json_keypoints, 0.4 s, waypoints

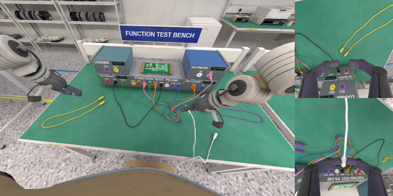R 365 -149 996, 31 30 -90, -34 92 18, 7, tips 0 -12 129, 0 11 130. L 367 372 1043, 29 -3 -96, 10 99 0, 19, tips 0 18 130, 0 -17 130. Base. Camera 96 9 1383, 64 6 -77, 10 -99 0
{"right": {"points": [327.7, -184.3, 1104.1, 369.7, -161.1, 993.3, 360.5, -136.5, 998.2], "thumb": [0.0, -11.9, 129.3], "index": [0.0, 11.4, 130.3]}, "left": {"points": [332.1, 376.1, 1157.5, 368.9, 391.5, 1042.7, 365.0, 353.1, 1042.8], "thumb": [0.0, 18.2, 129.9], "index": [0.0, -17.1, 130.4]}, "base": [0.0, 0.0, 0.000]}

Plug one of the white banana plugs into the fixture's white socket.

{"right": {"points": [381.0, -161.3, 1103.9, 426.6, -142.6, 994.1, 426.4, -123.3, 999.1], "thumb": [0.0, 6.0, 116.4], "index": [0.0, -16.6, 107.3]}, "left": {"points": [333.0, 376.4, 1157.1, 369.7, 391.8, 1042.3, 365.8, 353.5, 1042.4], "thumb": [0.0, 17.9, 129.7], "index": [0.0, -17.3, 130.6]}}
